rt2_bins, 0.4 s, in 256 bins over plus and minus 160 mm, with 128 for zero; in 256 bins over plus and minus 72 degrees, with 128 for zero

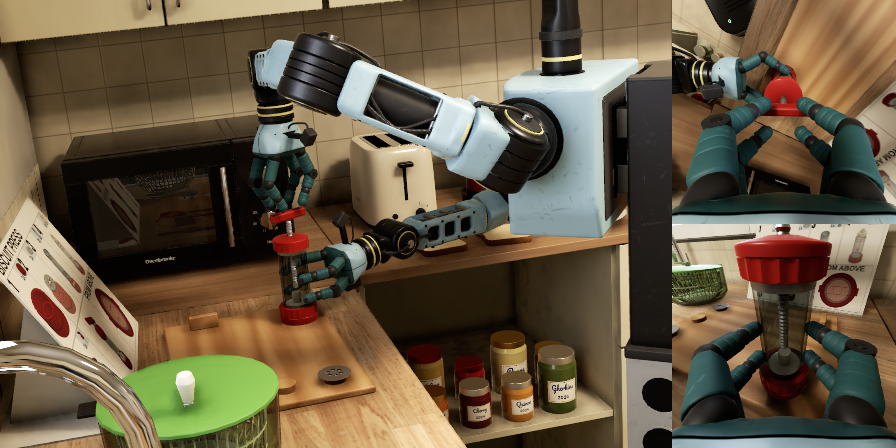R 485 146 75, 45 88 -13, 89 -45 0, 43, tips 19 -30 130, 19 29 131, -19 29 131, -19 -29 131. L 488 152 227, 0 0 -100, 35 94 0, 25, tips 19 21 131, 19 -21 131, -19 -21 131, -19 21 131. Base. Camera -326 1441 589, 47 -84 -26, -88 -46 -10

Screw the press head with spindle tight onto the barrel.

0 128 128 128 128 128 128 192 128 128 128 128 128 128 128 128 128 128 128 128 128 128 117 128 128 124 197 128 128 128 128 128 128 128 128 128 128 128 128 128 128 128
